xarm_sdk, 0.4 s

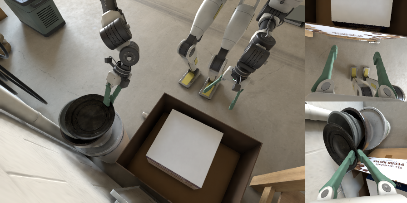R 765 -167 638, 60 -17 -79, -80 1 -61, 7. L 434 220 573, 31 -13 -94, -2 -99 13, 124. Camera 928 238 1311, -36 -32 -88, -59 81 -5
right.set_servo_cartesian([765.2, -166.5, 638.2, -142.4, -7.3, -96.4])
right.set_gripper_position(47)
left.set_servo_cartesian([434.2, 220.3, 573.5, 172.0, -18.2, 1.3])
left.set_gripper_position(850)

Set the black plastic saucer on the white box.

right.set_servo_cartesian([725.0, -77.6, 623.5, -143.5, -5.0, -79.0])
right.set_gripper_position(0)
left.set_servo_cartesian([434.3, 220.4, 573.6, 172.0, -18.2, 1.3])
